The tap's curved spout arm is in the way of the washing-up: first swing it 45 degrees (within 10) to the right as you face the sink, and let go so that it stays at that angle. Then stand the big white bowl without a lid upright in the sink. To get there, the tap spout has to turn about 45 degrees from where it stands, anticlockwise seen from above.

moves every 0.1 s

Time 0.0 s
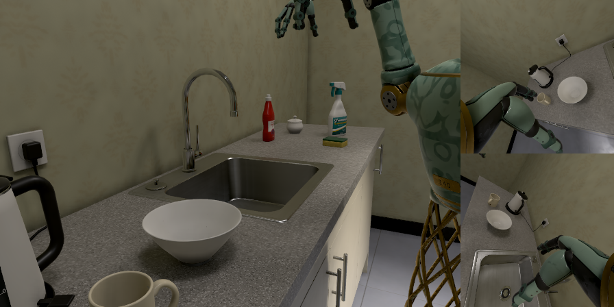C514 R544483492500600500404500471080t513490603i518589604m503590605e585467460 L539487399500600500596500530081t513510603i518411604m503411605e600473378

R502500499t500501500i500499500m500499500 L503501499
R501502501499502501500t500509501i500491501m500491500
R498505504497506502500t500511501i500487501m500488500
R496509507495510504500t500507501i500492501m500488500
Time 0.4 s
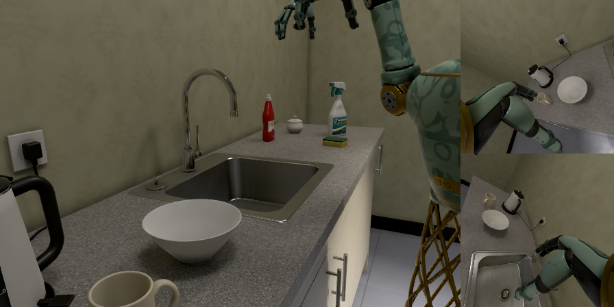C514 R543485493497600497403497477068t513498604i518579605m503580605e585467459 L539487399500600500596500530081t513510603i518411604m503411605e600473378

R494512510493513505500t500505500i500495500m500495500
R493513512493514505500t500501500i500500499m500500499
R493513512493515506500t500511501i500494500m500498500
R493514512492516506500t500503500i500498500
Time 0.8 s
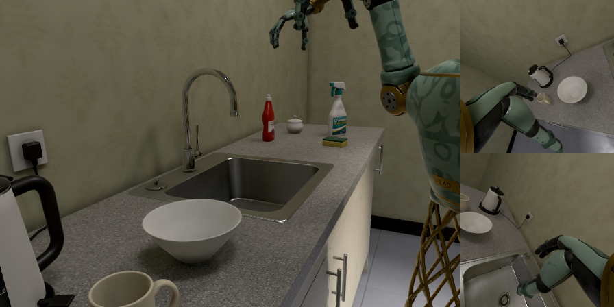C514 R539490498489599488401488496062t513502605i518576605m503577605e584467459 L539487399500600500596500530081t513510603i518411604m503411605e600473378

R493514511492515506500t500512500i500492500m500495500e489504498 L502500498
R493514511493515506500t501522497i500485499m500491499e484506498
R492514511493515505500t500497499i500502500m500499500e485506499
R492513511492515505500m500502500e489504500
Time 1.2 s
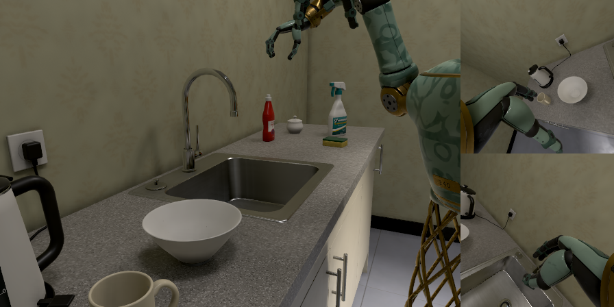C514 R534497503475595479405480523043t513514604i518568605m503571605e580469458 L539487399500600500596499530081t513510603i518411604m503411605e599473378

R493514512492516506500e491503500
R493514512492515506500e491504500
R493514511492515506500t500498500
R493514511492515505500 L503501499
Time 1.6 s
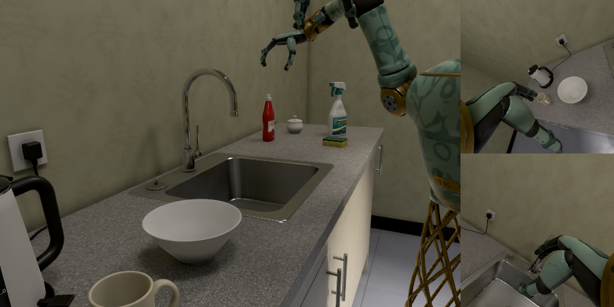C514 R530503509461589475415476547058t513504604i518575605m503574605e576470458 L539486399500600500596500530081t513510603i518411604m503411605e600473378

R493514511492515505500
R492514511493515506500
R492514510493516506500
R493514510492516506500
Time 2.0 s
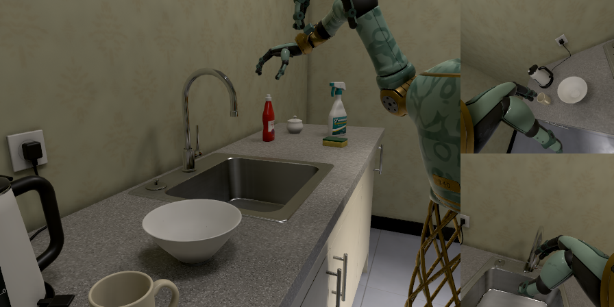C514 R526509514448582476431477568058t513504604i518575605m503574605e573472458 L539487399500600500596500530081t513510603i518411604m503411605e600473378

R493514510492515506500e487508501
R493514511492515505500
R493514511492515505500
R493514511493515506500
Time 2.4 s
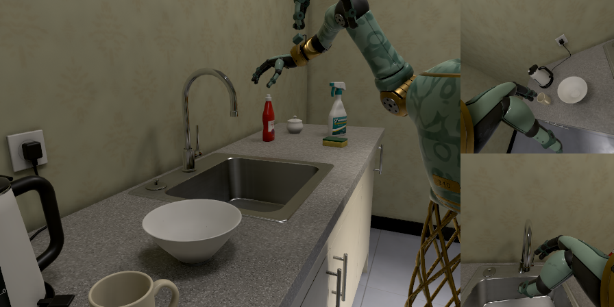C514 R522515520436574479450481585058t513504604i518575605m503574605e569475458 L539486399500600500596500530081t513510603i518411604m503411605e600473378

R492514510493515506500
R492514510492515505500
R493514510492516505500
R493514510492516506500
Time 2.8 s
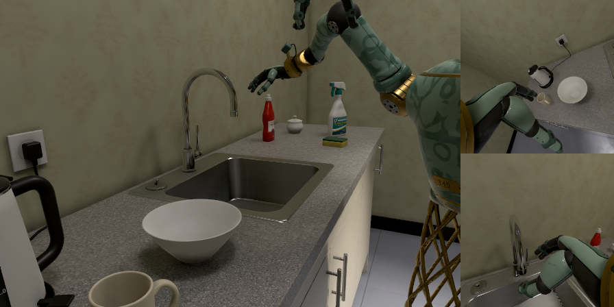C514 R517521525426566487473489596058t513504604i518575605m503574605e565478458 L539486399500600500596500530081t513510603i518411604m503411605e600473378

R492514510492515506500
R493512509493514505500
R495511508494512504500
R497509506496509504500
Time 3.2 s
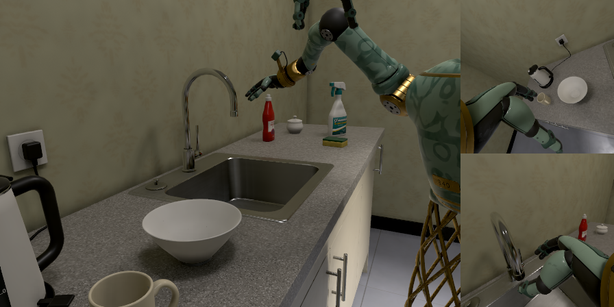C514 R514527530420559495493498600058t513504604i518575605m503574605e561481459 L539486399500600500596500530081t513510603i518411604m503411605e600473378

R498506504497507503500
R499503502498504501500
hold
hold
hold
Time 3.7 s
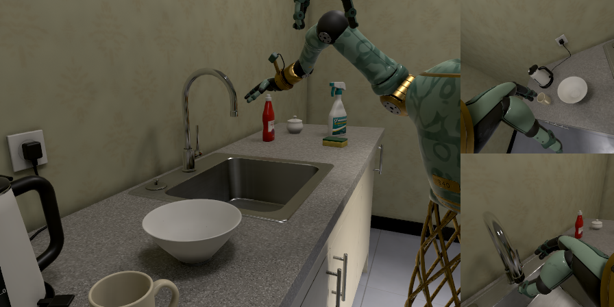C514 R513528531419558498497500600058t513504604i518575605m503574605e559483459 L539486399500600500596500530081t513510603i518411604m503411605e600473378

hold
R502499499
R503499498
hold
hold
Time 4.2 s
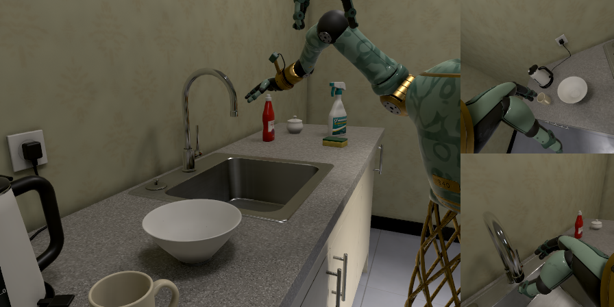C514 R513528530419558498497500600058t513504604i518575605m503574605e560483459 L539486399500600500596500530081t513510603i518411604m503411605e600473378

R500500499t500502500i500499500m500499500
R494504499500500501500t500511500i500491500m500491500
R487508499t500513500i500488500m500488500
R483511499t500512500i500488500m500488500
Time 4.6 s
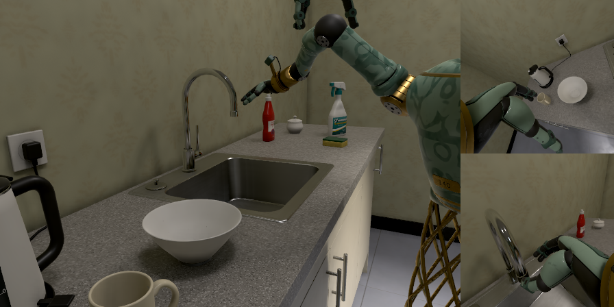C514 R509530530418557498497500600039t513514604i518566605m503565605e558485459 L539486399500600500596500530081t513510603i518411604m503411605e600473378

R483512499t500511500i500488500m500488500
R485511499500500501500t500501500i500499500m500498500
R486510498t500503499i500497499m500499500
R489508498t500501500i500496500m500497500
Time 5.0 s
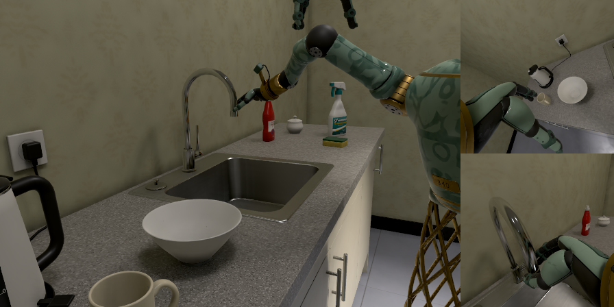C514 R501535530418557498497500600027t513519604i518559605m503560605e554490460 L539486399500600500596500530081t513510603i518411604m503411605e600473378

R492506498t500503500
R496504498m500496500
Ri500499500m500499500
Rt500504499i500497499m500499499
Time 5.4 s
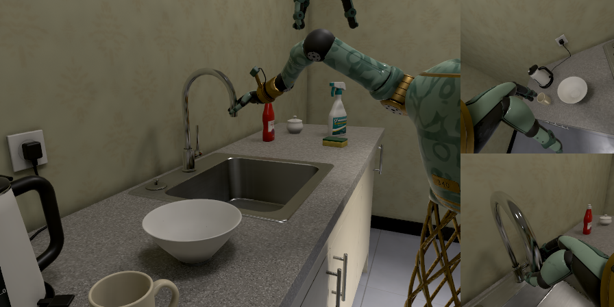C514 R499537530418557498498500600021t513522604i518555606m503556605e552492460 L539486399500600500596500530081t513510603i518411604m503411605e600473378

R503499500t501508498i500494498m500497499
R506499509500501500500t501511497i500492497m500496498
R510499519500503500500
R512499526500504500500t500509498i500495499m500496499
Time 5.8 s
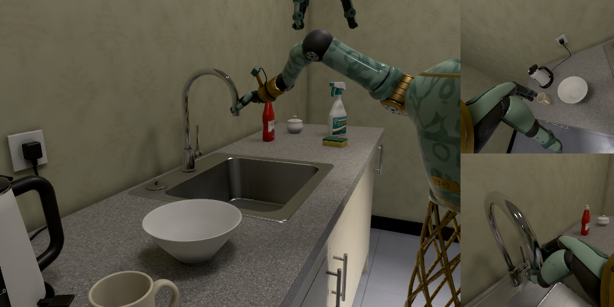C514 R501537536418557500500500600012t514527603i518549603m503555604e553492463 L538487399501600500596499530081t513510603i518411604m503411605e600473378

R512499530500505500500m500496499
R511499531500505500500m500495499
R509499530500505500500m500494499
R506499530501505500500t500503499i499499500m500496499
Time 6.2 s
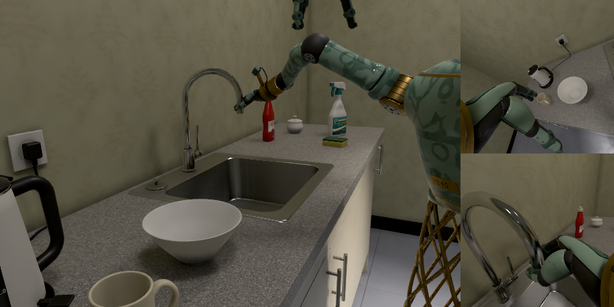C514 R503537550418557505506500600009t513529603i518547604m503554605e554493474 L538486399500600500596499530081t513510603i518411604m503411605e600473378

R504499531501505501500t499500500i500501500m500497499
R502499530500505501500t499499500i500502501m500498499
R500499529500504500500t499498501i500503501m500499500
R499499524500504500500t499499501i500502501
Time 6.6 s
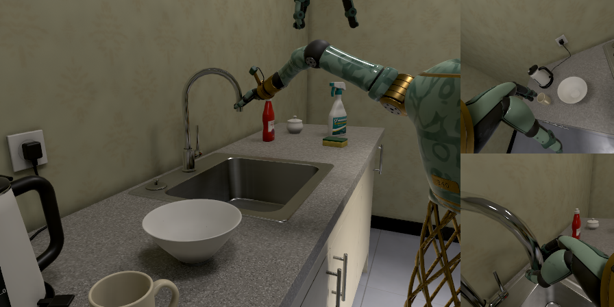C514 R503537563419557510512501599014t513525604i518550605m503553605e558496486 L539486399500600500596500529081t513510603i518411604m503411605e600473377

R499499517t500499501
R500499507501502501500i500501500m500500499
hold
Rt500501499
